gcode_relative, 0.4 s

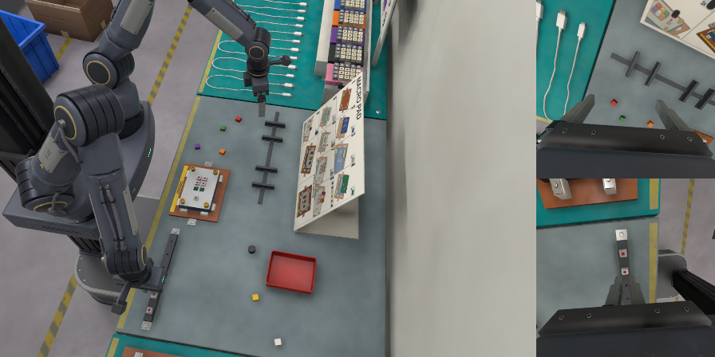R 308 -343 869, 0 0 -100, -100 0 0, 13. L 477 298 927, 1 0 -100, 34 -94 1, 110. Base. Camera 636 -608 1912, -7 53 -85, 99 16 2

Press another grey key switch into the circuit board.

T1 G91 G1 X-0.1 Y-1.6 Z-8.2
